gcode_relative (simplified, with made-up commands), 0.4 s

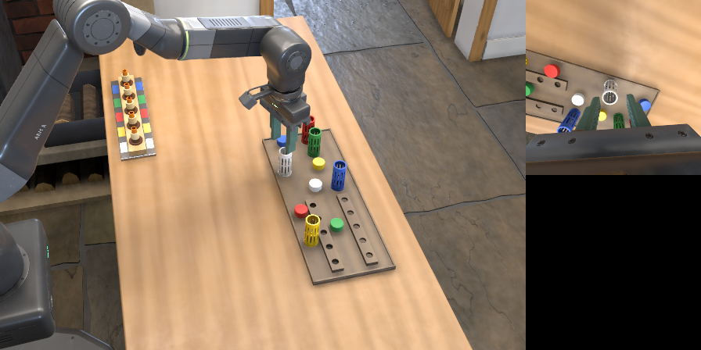R 699 88 103, 0 1 -100, -33 94 1, 41. Base. Camera 359 -895 1040, 20 68 -71, 96 -28 0

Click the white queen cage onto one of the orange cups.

G91 G1 X3.8 Y-5.3 Z-1.7
